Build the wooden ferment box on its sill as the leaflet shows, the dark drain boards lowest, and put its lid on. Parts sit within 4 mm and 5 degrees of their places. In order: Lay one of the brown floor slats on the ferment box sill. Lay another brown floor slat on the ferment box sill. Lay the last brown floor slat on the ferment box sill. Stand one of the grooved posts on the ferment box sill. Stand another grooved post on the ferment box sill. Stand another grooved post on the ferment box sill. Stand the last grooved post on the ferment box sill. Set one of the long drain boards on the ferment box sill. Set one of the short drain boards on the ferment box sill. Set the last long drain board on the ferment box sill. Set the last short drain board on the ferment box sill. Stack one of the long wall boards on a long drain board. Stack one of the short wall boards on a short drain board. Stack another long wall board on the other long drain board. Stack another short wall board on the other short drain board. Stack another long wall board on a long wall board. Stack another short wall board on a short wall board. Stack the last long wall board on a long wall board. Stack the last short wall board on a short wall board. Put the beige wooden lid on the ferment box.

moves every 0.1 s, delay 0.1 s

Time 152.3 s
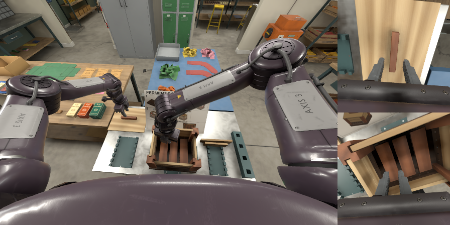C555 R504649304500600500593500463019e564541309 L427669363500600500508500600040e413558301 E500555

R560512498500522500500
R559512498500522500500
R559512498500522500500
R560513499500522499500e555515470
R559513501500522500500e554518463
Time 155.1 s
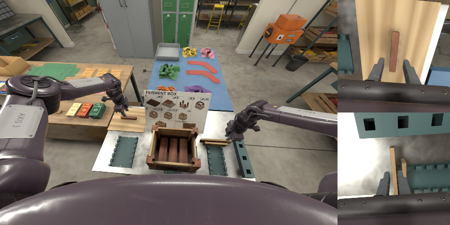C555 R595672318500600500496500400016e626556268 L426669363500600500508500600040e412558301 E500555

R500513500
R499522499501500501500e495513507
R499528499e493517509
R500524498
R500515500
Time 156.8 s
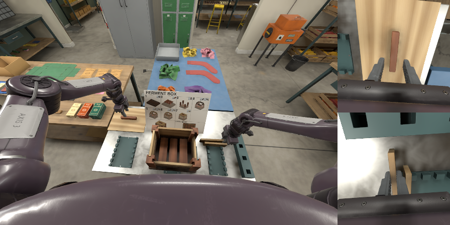C555 R595686318499600500496500400011e623563272 L426669363500600500508500600040e412558301 E500555

R500481499
R499467499
R499454499
R499444499
R499440498
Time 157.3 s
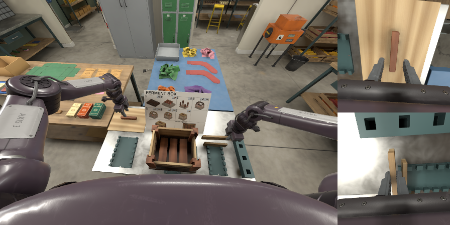C555 R595669318499600501496501400011e627558266 L426669363500600500508500600040e412558301 E500555

R498439498
R496441499
R486448499e499486502 Le504502502
R473458498
R457472498
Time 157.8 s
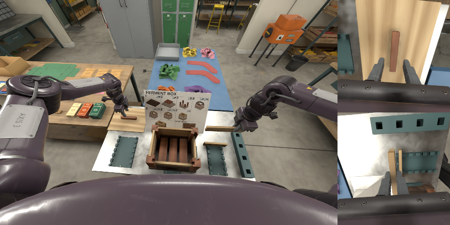C555 R590638318499600501496501400011e630550258 L426669363500600500508500600040e412558301 E500555

R445487497e482482538
R440496497500501500500e476478544
R440500497e473487544
R440502493e468491544
R440502488e464487542
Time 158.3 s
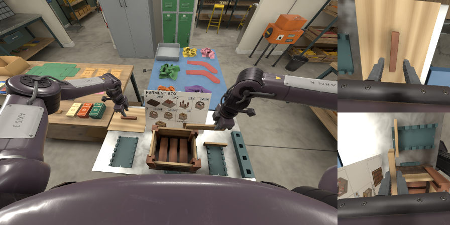C555 R560633317500600501495501400011e621542276 L426669363500600500508500600040e412558301 E500555

R444502480500501501500e462491537
R448502472e465498531
R454503463e465504527
R461503456e468504523
R469502450e468505520
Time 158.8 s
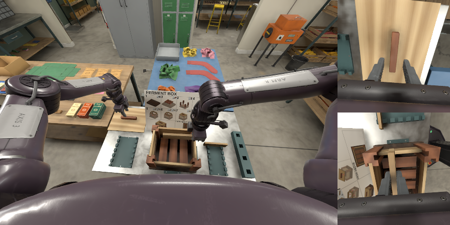C555 R532635302500600501494501400011e602538295 L426669363500600500508500600040e412558300 E500555

R476502447499501501500e469506517
R484503454
R490504464
R496507479
R499510491500500500500
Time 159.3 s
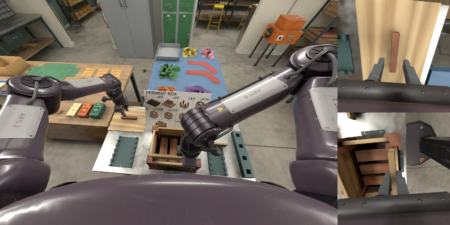C555 R521638279499600500493500400011e585542305 L426669363500600500508500600040e413558301 E500555

R501507497
R501502498
hold
hold
hold
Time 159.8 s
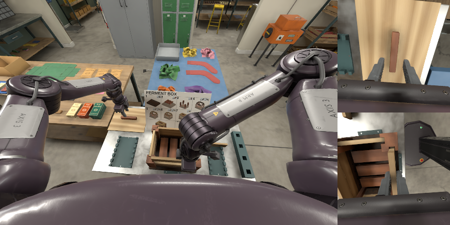C555 R521640277499600500493500400011e583544306 L426669363500600500508500600040e412558301 E500555

hold
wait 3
R502500499
hold
hold
hold
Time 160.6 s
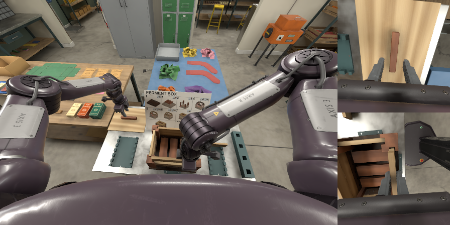C555 R521640278499600500493500400011e583544306 L426669363500600500508500600040e412558301 E500555

R501503498
R501507498
R501512499
R501516499
R501521499
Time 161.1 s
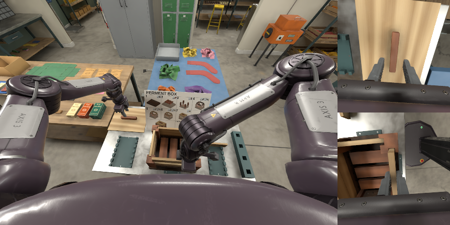C555 R522645277499600500493500400011e583547306 L426669363500600500508500600040e412558301 E500555

R500524499
R500519499e498510501
R501512499501501500510
R501505499501501500508
R501501498500500500500
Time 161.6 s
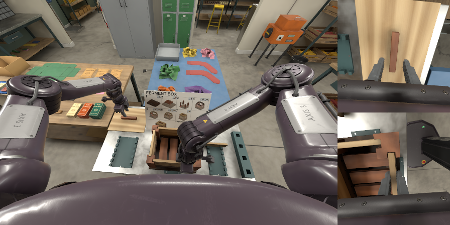C555 R522655277500600501493501400011e581554307 L426670363500600500508500600040e412559301 E500555

hold
hold
hold
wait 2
R500492499
R501484499
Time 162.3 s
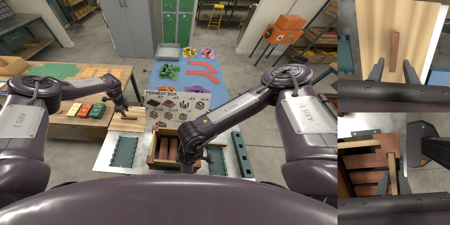C555 R522655277500600500493500400019e581554307 L426670363500600500508500600040e413559301 E500555

R505476502
R511473505500500500503
R522481510
R531493516
R541503522
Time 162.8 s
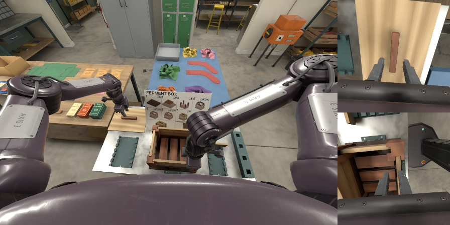C555 R528644281500600501493500400019e590546303 L426670363500600500508500600040e413559301 E500555

R548510526e553498463
R550516527e547501461
R548519526e539511462
R547522526e533517463
R546525525e523515471
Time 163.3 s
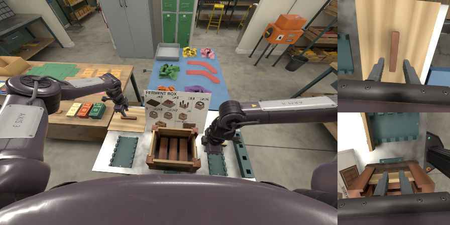C555 R554651296499600500492500400022e616547283 L426669363500600500508500600040e412558301 E500555

R545527525e516515477 Le504502501
R544527524e510514483 Le504502501
R539524521
R531520518
R519517511
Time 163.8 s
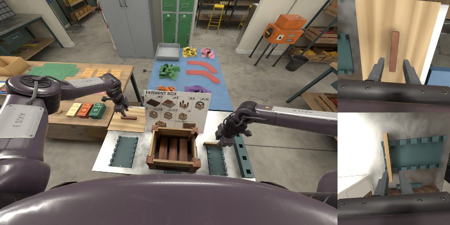C555 R577666310499600500493500400022e625554270 L426669363500600500508500600040e412558301 E500555

R507513504e497511503
R501506500
hold
hold
hold
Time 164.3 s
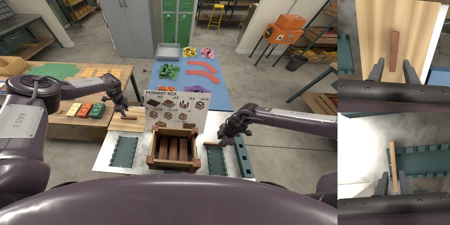C555 R581671312500600500493500400022e625557270 L426669363500600500508500600040e412558301 E500555

hold
hold
hold
R498499499
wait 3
R499506499
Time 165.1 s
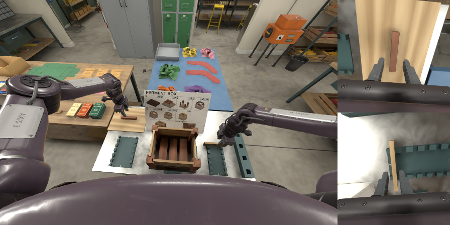C555 R581670312500600500493500400022e625557270 L426669363500600500508500600040e412558301 E500555

R499513499
R500521499500499500500
R500527499
R499524499
R499515499500500500500
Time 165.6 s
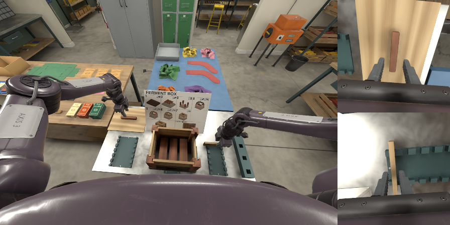C555 R581680312500600500494500400022e623561273 L426669363500600500508500600040e412558301 E500555

R500507499
hold
hold
R500499499500500500478
hold
hold
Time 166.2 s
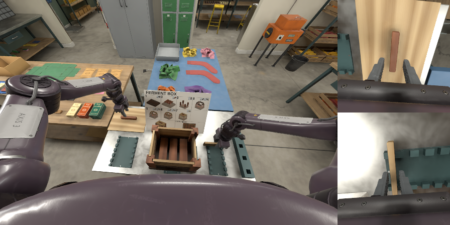C555 R581684312500600500494500400022e621563275 L426669363500600500508500600040e412558301 E500555

hold
hold
hold
hold
hold
R499491499
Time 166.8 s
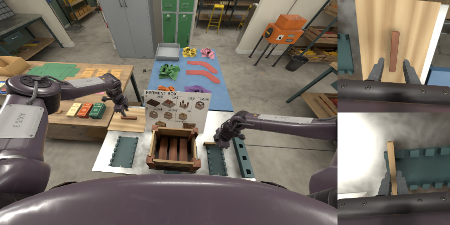C555 R581684312500600500494500400011e621563275 L426669363500600500508500600040e412558301 E500555

R499482499
R498475498500497500500
R495470497500493499500
R487469495500484499500e500485503
R480470494500476500500
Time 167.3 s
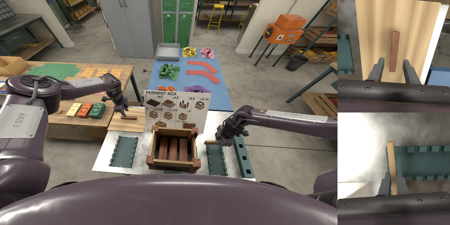C555 R579672312500600500502500400011e624559272 L426669363500600500508500600040e412558301 E500555

R477470493500472500500
R476469492500471500500
R476469492499470500500
R476470491499470500500
R475471491500471500500
